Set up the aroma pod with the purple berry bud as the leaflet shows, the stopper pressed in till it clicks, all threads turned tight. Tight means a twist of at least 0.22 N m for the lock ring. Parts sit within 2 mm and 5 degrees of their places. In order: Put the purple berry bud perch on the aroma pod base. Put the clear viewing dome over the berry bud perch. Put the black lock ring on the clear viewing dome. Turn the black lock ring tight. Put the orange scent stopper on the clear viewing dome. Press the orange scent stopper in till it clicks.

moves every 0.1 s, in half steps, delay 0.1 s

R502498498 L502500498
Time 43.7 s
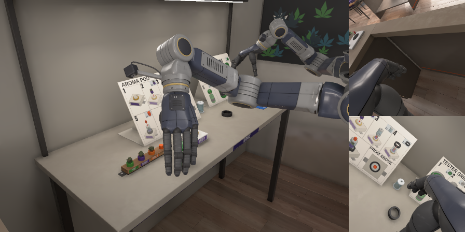C522 R582568551492600499420494560096t515488623i521606624m504606625r487607622l472604602e672561553 L495574374496600504492496600096t515512623i521394624m504394625r487393622l472396602e553558438

R502494498 L502496498
R502486498e498486500 L502486498e500486500
R502472498e498474500 L502472498e500472500
R502460498e496462500 L502460498e500462498
R502450498e496456500 L502450498e498456498
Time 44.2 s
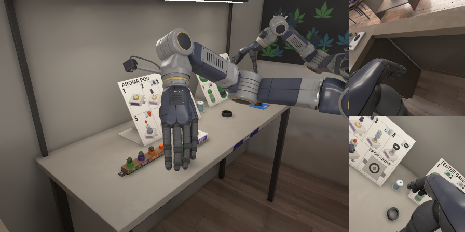C522 R582563551492600499420494560096t515488623i521606624m504606625r487607622l472604602e672555553 L495569374496600504491496600096t515512623i521394624m504394625r487393622l472396602e553553438

R502448498e494452501 L502448498e498452498
R502454498e496458500 L502454498e500456500
R502458500e498460500 L502460500e500460500
R502462500e498462500 L502464500e500464500
R502464498e498466500 L502466498e500466500
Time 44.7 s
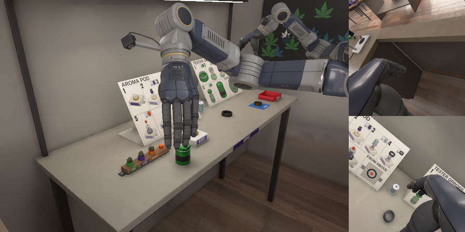C522 R582550551492600499420494560096t515488623i521606624m504606625r487607622l472604602e672543554 L495557374496600504491496600096t515512623i521394624m504394625r487393622l472396602e553541437

R502466498e498468500 L502466498e500466498
R502460498e498462500 L502460498e500462498
R502456498e498458500 L502456498e500458500
R502458498e498460500 L502460498e500460500
R502460498e498462500 L502462498e500462500
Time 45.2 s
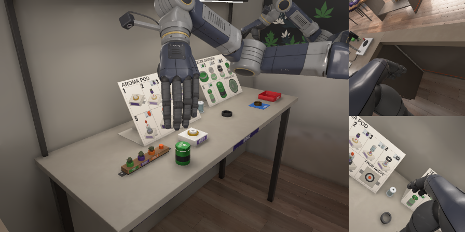C522 R582540551492600499420494560096t515488623i521606624m504606625r487607622l472604602e672533554 L495546374496600504491496600096t515512623i521394624m504394625r487393622l472396602e553530437

R502462498e498462500 L502462498e500464500
R502464498e498464500 L502464498e500466500
R502470498e500470500 L504470498e500470500
R502482498e502480498 L504482498e502480502
hold
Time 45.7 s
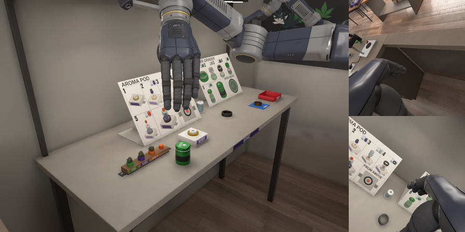C522 R582532551492600499420494560096t515488623i521606624m504606625r487607622l472604602e672524553 L495538374496600504492496600096t515512623i521394624m504394625r487393622l472396602e553522438

hold
R502500498
hold
L502498498
B502501499
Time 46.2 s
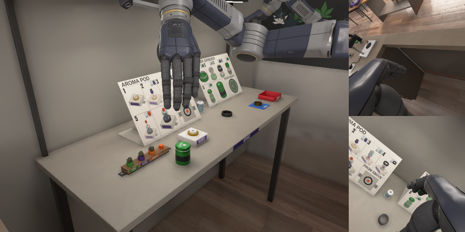C522 R582532551492600499420494560096t515488623i521606624m504606625r487607622l472604602e672524553 L495538374496600504491496600096t515512623i521394624m504394625r487393622l472396602e553522438

B509506496
B519512492
B528518488
B536523485
B542527482
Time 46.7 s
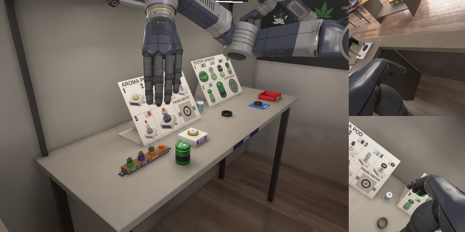C522 R574532554492600499422494563096t515488623i521606624m504606625r487607622l472604602e663524553 L480538380495600504495496600096t515512623i521394624m504394625r487393622l472396602e540521441

B547530480
B549531479
B549531479
B547529479
B543527481
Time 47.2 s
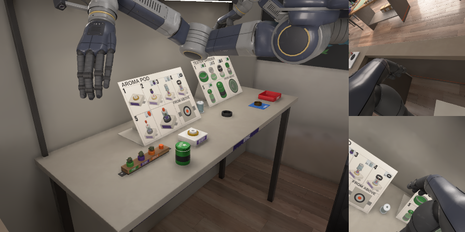C522 R552532561492600500427494569096t515488623i521606624m504606625r487607622l472604602e642524553 L445538395496600504503496600096t515512623i521394624m504394625r487393622l472396602e511521452

B537523484
B529519487
B520513491
B511507495
hold
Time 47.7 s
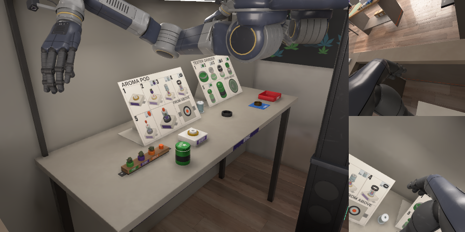C522 R541532566492600500430495572096t515488623i521606624m504606625r487607622l472604602e631524554 L427538405497600504507496600096t515512623i521394624m504394625r487393622l472396602e495521459

hold
hold
hold
hold
hold
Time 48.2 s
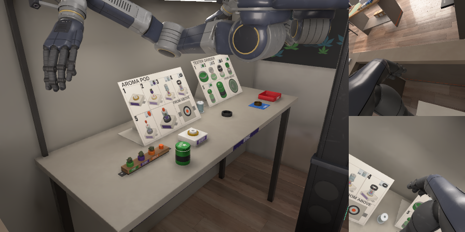C522 R542532566492600500430494572096t515488623i521606624m504606625r487607622l472604602e631524554 L428538405496600504507496600096t515512623i521394624m504394625r487393622l472396602e496521459

hold
hold
hold
hold
Lm500501500
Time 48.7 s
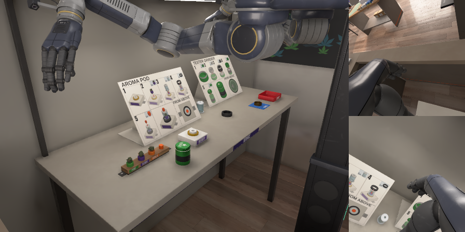C522 R542532566492600500430494572096t515488623i521606624m504606625r487607622l472604602e631524554 L428538405496600504507496600096t515512623i521394624m504394625r487393622l472396602e495521459

Li498500500m500515500r500508501l500501501
Li496500500m500547485r500538496l502520507
Li495500500m501554465r502562471l505552498
Lm502539454r503551451l507561471
Li498500500m502516466r503523453l505538452
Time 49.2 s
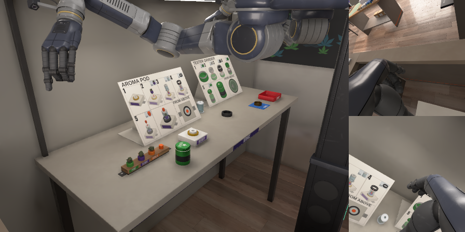C522 R542532566492600500430494572096t515488623i521606624m504606625r487607622l472604602e631524554 L428538405496600504507496600073t515512623i516396624m505452590r489456592l477450598e495521459

Ll502511465
Ll500499484
Lm500500499r500500498
R500510500502496500500t500508501i500492501m500492500r500492500l500494503 L504504502500504500500t500492502i500508502r500500499l500500497
R499528506506490497500t500512501i500488501m500488500r500488500l500491505 L509514507498512498500t500488502i500511502
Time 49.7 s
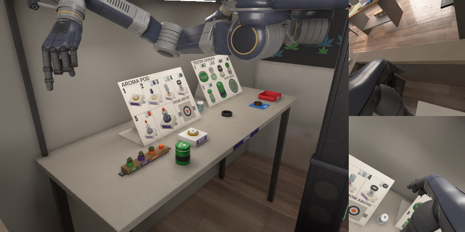C522 R542533566492600500430494571096t515490624i521603625m504604625r488604622l472603603e631525554 L428538405496600504508496600069t515510624i515397625m506457574r490460567l479461560e496522459

R498548514510482497500t500512501i500487500m500488500r500488500 L514524517494520499500t500488501i500513501
R496566521513476494500t500512500i500489500m500488500r500488500l501494503 L519532526492528499500t500490500i500511500
R497578525515472494500t500505500i500498500m500499500r500494500l501494502e520546484 L521538530492534499500t500491499i500510499
R497584527515470494500t501520499i500491500m500495499r500494500l500493502e522546481 L521538530492536497500t500490500i500511500
R497584525517468494500t500501500i500499500m500499500r500497500l500496501e518548480 L523540530492534497500t500489500i500511500
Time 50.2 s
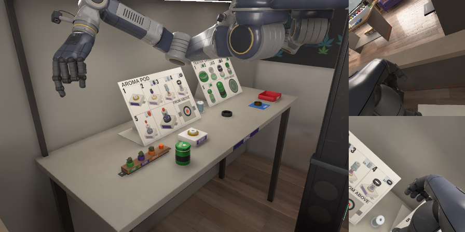C522 R541551573496599511415491552064t515509625i521587625m504591625r488588622l473588610e636536550 L432547412499600498535502594040t515492624i515417625m506457574r490460566l478461559e507532465

R495584523517468494500t501516499i500490500m500493500e514544480 L523542528492534497500t500490500i500505500
R495584525517470494500t499494500i500501500m500497500l499504499 L521540528492536497500t500502500
R495584525517470494500m500498500l499504499 L521540530492536497500t500492499i500512499m500500499r500500499l501500499
R495584525517468494500l499504499 L523542530492534497500t500499500i500502500m500499500l501500500
R495584525517468494500t500497500l499502499e500526486 L523540530492534499500t500497500m500499500
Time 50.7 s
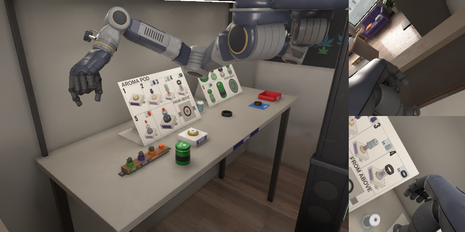C522 R539575581497597525403491523061t515509624i521585625m504585625r488586622l472589609e639547545 L438559420499599490564508577024t515482624i515429625m506456574r490460566l479461559e523543469

R497584523517470494500e499522488 L521540528492536499500m500500501l500500501
R497584523517470494500e495522489 L521540528492536497500t500499500
R495584523517468494500l500502499e489522491 L523542528492534497500
R495584525517468494500l500502499e483518494 L523542528492534497500
R495584523515470494500e479518496 L521540530492536497500
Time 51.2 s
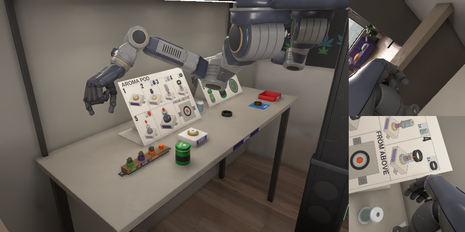C522 R537598589493592539400496492062t515508624i521585625m504585625r488586622l473585610e637553542 L444570429497598482585512551026t515482625i515425625m506456575r490460566l479461560e538554467

R497582523515472494500 L521540530492536497500
R498572514512478497500 L521540528492534499500r500500501e537562454
R499552506508490499500 L521540526494534499500e521592417
R500530498504496500500 L523540526492536497500e508598396
R502512496 L523542526492536497500e504582397
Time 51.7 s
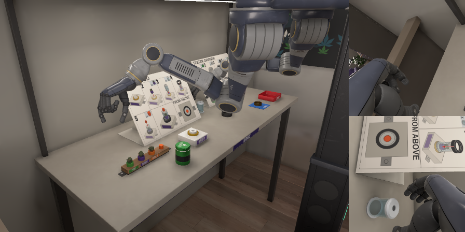C522 R536616593489589545403500477062t515508624i521585625m504585625r488586622l473585610e633558540 L450581437491596475597514518026t515482625i515424625m506456575r490460566l479461560e547573450

L523542528494534497500e501562403
R500496498 L523542530494534497500e500548409
L521542530492536497500e498538414
L521540528492536497500e495528416
L523540528492534497500e491522421
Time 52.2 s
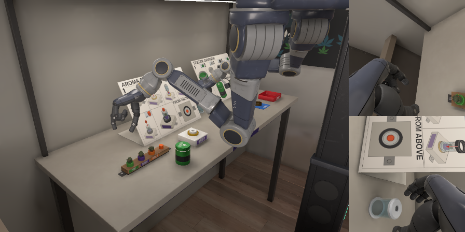C522 R536616593489589545403500476062t515508624i521585625m504585625r488586622l473585610e633558540 L456592446484594471598511484026t515482625i515424625m506456575r490460566l479461560e548587424

L523540526494534497500e487516423
L519536522494530497500e485510437
L514524515496522498500e487504457
L512518513498516498500e490502469
L509514511498514498500e489502475
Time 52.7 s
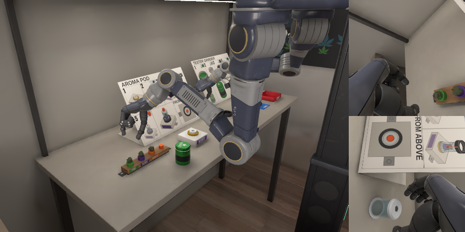C522 R536616593489589545403500476062t515508624i521585625m504585625r488586622l473585610e633558540 L460601452479593470591507460026t515482625i515424625m506456575r490460566l479461560e545589408

L509514509498514498500e489502475
L509516511498514498500e489500475
L507514509498514500500e487500477
L509512507498512500500e488500479
L509512507498512498500e488500479
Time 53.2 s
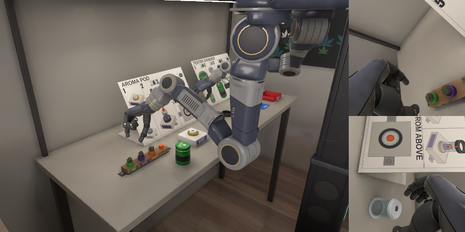C522 R536616593489589545403500476062t515508624i521585625m504585625r488586622l473585610e633558540 L462605455476592470586505449026t515482625i515424625m506456575r490460566l479461560e542590402

L507512509498512498500e484498480
L509512509498512498500e481496478
L511518509496514500500e481496474
L514530515494520499500e476494464
L518540516494524497500e472492463
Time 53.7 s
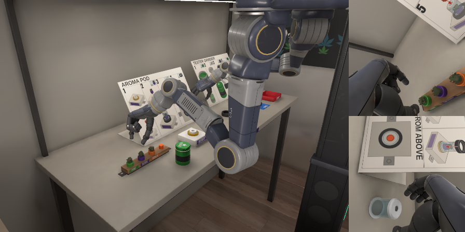C522 R536616593489589545403500476062t515508624i521585625m504585625r488586622l473585610e633558540 L464610459473592470578502437026t515482625i515424625m506456575r490460566l479461560e538589395

L513542511496518498500e491496475
L506538503e507500489
L504522502500504500500
L504506498
hold
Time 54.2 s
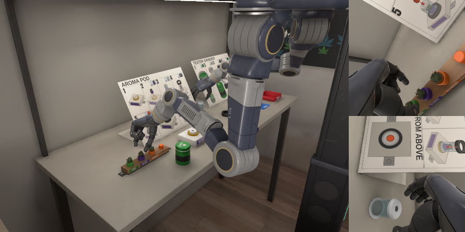C522 R536616593489589545403500476062t515508624i521585625m504585625r488586622l473585610e633558540 L466618460471591470572500430026t515482625i515424625m506456575r490460566l479461560e538588391

hold
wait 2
L501500494
R502496496
hold
hold
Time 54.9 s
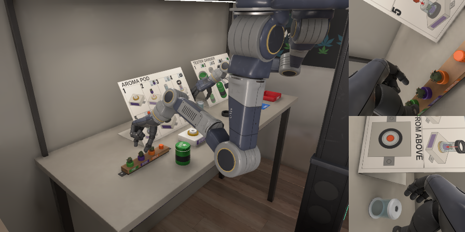C522 R536616593489589545403500476062t515508624i521585625m504585625r488586622l473585610e633558540 L466617460471591470572500430026t515482625i515424625m506456575r490460566l479461560e539588391

hold
R498520496r500497500l499501499 L498514496t500499500e480496486
R495540494t501510500i500495500m500497500l499500499 L496530496t500492499i500507499m500500499r500500499l500500499e471492477
R497542494t500503500i500497500l499503499 L495540494t500498500i500502500e484494484
R500532496t501512499i500493500m500496500l499502498 L500540496t500492499i500508499m500500499
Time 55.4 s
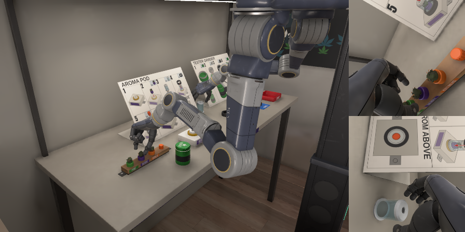C522 R536622592489589545403500476053t515514625i521582625m504583625r488583622l473582611e631560539 L465623460471591470572500430020t515477624i515428625m506456574r490460566l479461559e535587388

R502516498t500497500i500501500m500499500l499502499 L502532498t500502500i500498500
R502504498i500501500l499502499 L502522498r500500501l500500501
Rl500501499 L502510498m500500501
Ri500501500
hold
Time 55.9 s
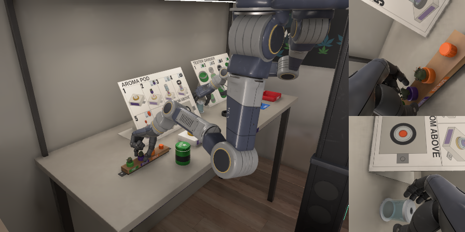C522 R536625592489589545403500476056t515511625i521582625m504582625r488583622l472584609e630561538 L465628460471591470572500430023t515479624i515426625m506457574r490460566l479461560e535587387

hold
Rt500505500i500495500m500495500r500495500l500495500 Lt500495500i500503500
hold
Rt500505500i500495500m500495500r500495500l500495500 Lt500495500i500503500
Rt500504500i500495500m500495500r500495500l500495500 Lt500496500i500503500
Rt500504500i500495500m500495500r500495500l500495500
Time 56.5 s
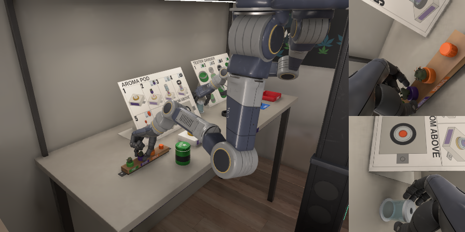C522 R536625592489589545403500476044t515517625i521576626m504576625r488577622l472578609e630561538 L465628460471591470572500430015t515474624i516430625m506457575r490460566l479461560e535587387

Rt500504500i500495500m500495500r500495500l500495500 Lt499500500i499503500
Rt500505500i500495500m500495500r500495500l500495500 L502500498t499502500i499503500
Rt499500500i500499500m500495500r500495500l500495500 Lt500502500i500503500
Rt500504499i500498499m500500499r500495500l500496500 Li500504500
Rt501511498i500495499m500499499
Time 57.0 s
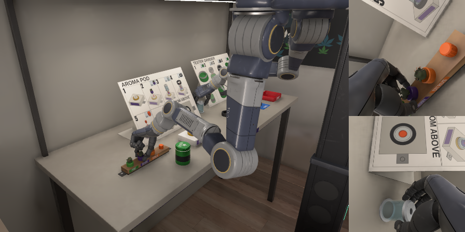C522 R536625592489589545403500476038t515518625i521572625m504571625r488568622l472570609e630561538 L465628460471591470572500430015t515475624i515434625m506457575r490460566l479461560e536587387

Rt501517497i500493499m500498499 Li500504500
Rt501515497m500496499 Li500504500
Rt501514497i499490498m500495499r500498500l500498500 Lt501495499i501504499m500500499r500500499l500500499
Rm500494499 Lt501490498i502508497m500500497r500500497l501500497
R500486496 L502486496t500492499i501507498
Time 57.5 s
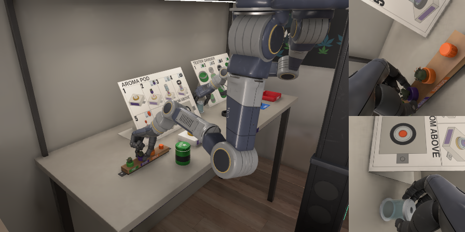C522 R536625592489589545403500476036t515521624i521572626m504572625r488565622l472567609e630561538 L465628460471591470572500430012t515473624i516436625m506456573r490460565l479461559e536587388

R502466496 L502464496t500493499i501508498m500500497r500500497l501499497
R504444496 L506440499m500500497r500500497l501500497
R507428491 L511422507500502500500t501491498i501508498m500500497l500500498e490502517
R516424478e533472510 L529428521500510500500m500500497r500500497l500500498e493504523
R530432458500498500500 L555452542500518500500i501509498m500500497l500500498
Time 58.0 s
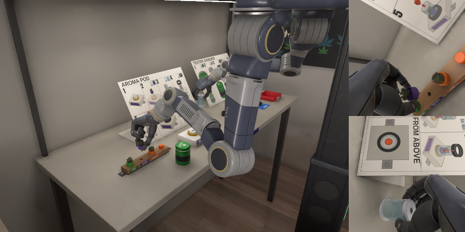C522 R537610590489588545403500476035t516521624i521572626m504571626r488565622l472567609e636557540 L468613463470591472569500428012t515473624i516436625m507456568r491460561l479461555e534587390

R542448441 L573476556500524500500t501490498m500500497r499500497l500499498
R550466430500496500500 L580494563500528500500i501510497m500500497l500499498
R555482421e564508459 L580502565500530500500m500500497r500499498
R557490417498496498500 L580506565500528498500i502511497l500499499
R557494415498494498500 L580506567502528498500t501488497m500499498r500499499l500499499
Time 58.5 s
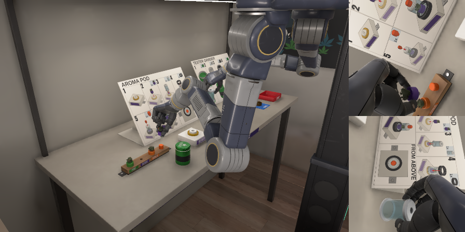C522 R551601572487588545404500473035t516521624i521572626m504571626r488565622l472567609e654558530 L489610481464591479549500413011t515473624i515437625m507456564r490459557l478460552e530588395

R557494417 L580504567502530500500r499499499l500499499
R555494419500496500500 L580504567500530500500i501511497r499499499l500499499e484496538
R554494421500496500500 L580504567500528500500t501486497i501513496r500498499e503502546
R545496435498496500500e547484454 L582506565502528500500t501486496e513504545
R533496452e540466481 L578506564502528500500e517504544
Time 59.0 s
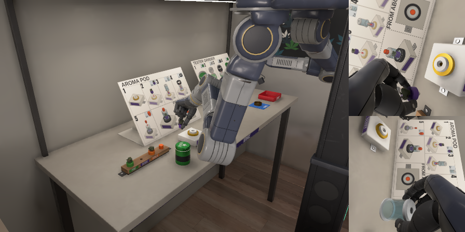C522 R565599551485588545405499470035t516521624i521572626m504571626r488565622l472567609e669558513 L510612500460591490524500403011t515472624i515437625m507455563r490457556l478458551e527587406

R519498470t500514497i500490498e526468499 L560512552502524500500e518502534
L538522530502514500500e512500515
L517522510502506500500
R500500496
hold
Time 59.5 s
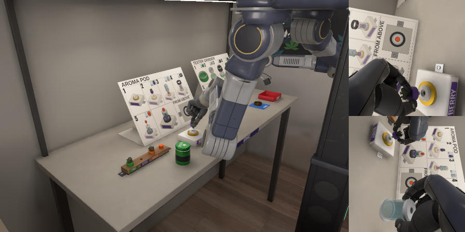C522 R568600548485589544405499469035t515521624i521572626m504571626r488565622l472567609e672554512 L519616508459591495512500401011t515472624i515437625m507455563r490457556l478458551e530587410

L500498498
hold
hold
R500498498
hold
hold
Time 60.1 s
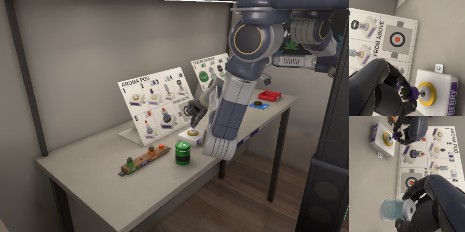C522 R568599548485589544405499469035t515521624i521572626m504571626r488565622l472567609e672554512 L519616509459591495512500401011t515472624i515437625m507455563r490457556l478458551e529587410

L500498498
hold
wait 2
L500508496
L501516494
L502518496
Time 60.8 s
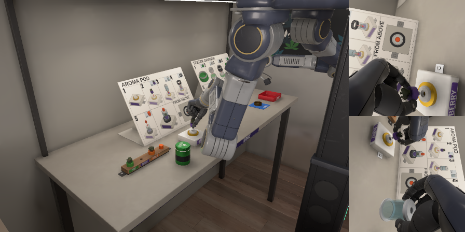C522 R568599548485589544405499469035t515521624i521572626m504571626r488565622l472567609e672554512 L519617509459591495512500401011t515472624i515437625m507455563r490457556l478458551e530588410

L502518496
L500518498
L500514498
L500508496
hold
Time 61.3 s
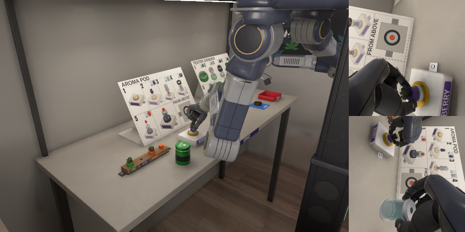C522 R568599548485589544405499469035t515521624i521572626m504571626r488565622l472567609e672554512 L519622508459591495512500401011t515472624i515437625m507455563r490457556l478458551e531588409

hold
Lt501490498i502511497
Lt500497499i500504499
Lt500501500i500499500
Rt500513498m501494498 Lt500502500i500498500
Lt500503500i500497500
Lt500504500i500496500
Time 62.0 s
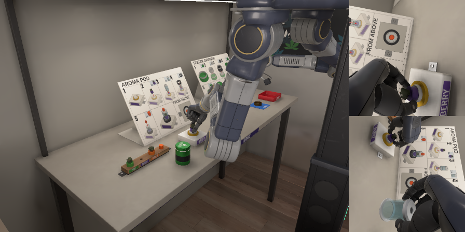C522 R568599548485589544405499469036t515520624i521571626m504571625r488565622l472567609e672554512 L519622508459591495512500401015t515475624i515434626m507455563r490457556l478458551e531588408

Lt500506500i500492500m500501505r500502504l500502504
Lm500501506r500501504l500501503
Lm500500506r500502507l501502505
Lm500500506l501500503
L500496498m499500505r500500503l500500503
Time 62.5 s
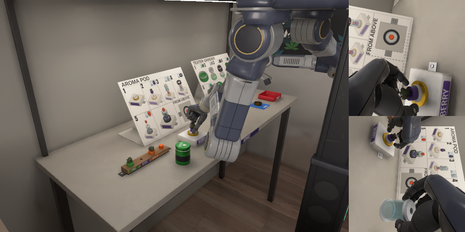C522 R568599548485589544405499469036t515520625i521571625m504571625r488565622l472567609e672554512 L519622508459591495512500401024t515480624i515426626m507456570r490460563l479460556e531588408

L500484500500492500500r500500502l500500502
R497498494 L500470500500484500500m500500502r500500502
R484498484502498500500e492498517 L500454500500476500500l500500501
R464498468e481502530 L498444496500470500500r500500501l500500501
R444498450500498500500t501515497 L486446483504466500500
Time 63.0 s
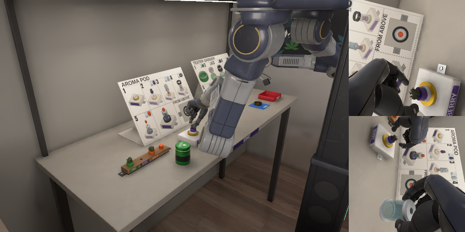C522 R564599545485589544405500469036t515520625i521571625m504571625r488565622l472567609e670554516 L519613508460591488529500404025t515481624i515425626m506456574r490460565l478460558e527586416

R429498438500496500500 L472458465506466501500
R422496430 L455476441510468501500
R421494428502496500500 L441488424514472502500l501501501
R422496430 L436494419515474504500
R422498432500496500500e405560493 L436496419515472504500
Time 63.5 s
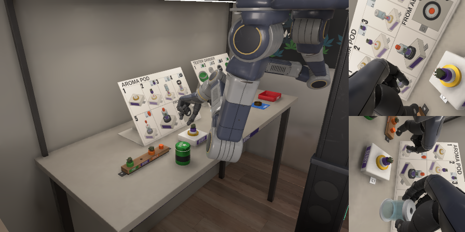C522 R543599527484588544406500466036t515520625i521571626m504571625r488565622l472567609e650570519 L506607493463592487555510417025t515481624i515425626m506456574r490460566l479461560e538589404

R422498432500496502500e401560475 L438496418515472504500
R422498432500496502500e402550473 L436496419517474504500
R426500434500496500500 L436496419517474504500
R433504439502496500500 L436496419515472506500
R453512459 L437498421515472506500
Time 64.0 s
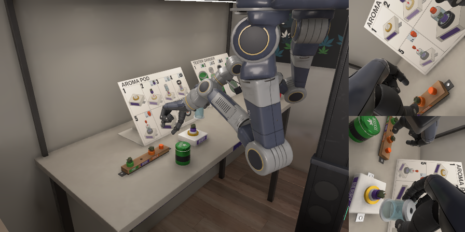C522 R523599510483589543407501463036t515520625i521571626m504571625r488565622l472567609e624581514 L489606471463592491574524437025t515481624i515425626m506456574r490460566l479461560e563587393

R477520476500498502500 L439498420515474504500
R493516491 L439496420515474504500
L439494420517472504500
L439496420517472504500
L439496420515472504500e512498521
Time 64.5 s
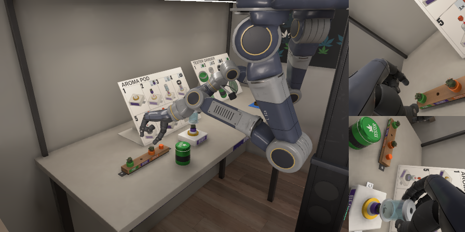C522 R519603507482588543407500462036t515520625i521571626m504571625r488565622l472567609e622582513 L471605449461592496586534462025t515481624i515425626m506456574r490460566l479461560e573584394

Rt502515497 L441496424515474504500e503502524
L446496430514476502500e494504519
L457496444510482503500
L471498461506488503500
L488498481504494502500
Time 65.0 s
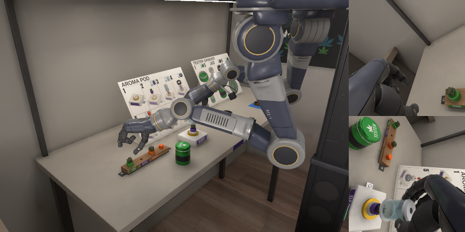C522 R519603507482588543408500462036t516520625i521571626m504571625r488565622l472567609e622582513 L458604433460591498590539483025t515481624i515425626m506456574r490460566l479461560e572585398

L497498492
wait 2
L502498500
hold
R502498500
hold
R502500500
hold
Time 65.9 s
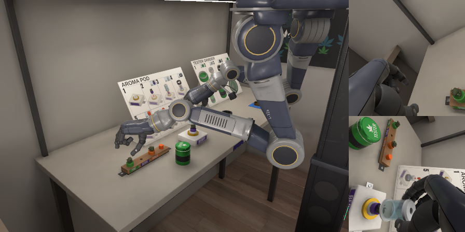C522 R519603507482588543408500462036t516520625i521571626m504571625r488565622l472567609e622582513 L457604432460591499590540484025t515481624i515425626m506456574r490460566l479461560e572585398

hold
hold
R504508498
R504520498
R502532500
R502538500
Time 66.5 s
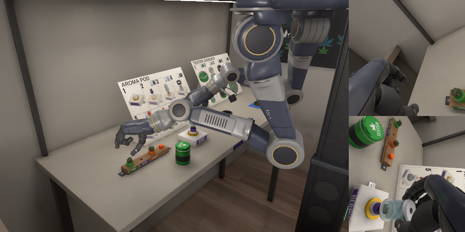C522 R519607507482588543408500462036t516520625i521571626m504571625r488565622l472567609e624583511 L457604432460591499590540484025t515481624i515425626m506456574r490460566l479461560e572585398

R502538500
R502532498
R502524498
R502516498
R502508500
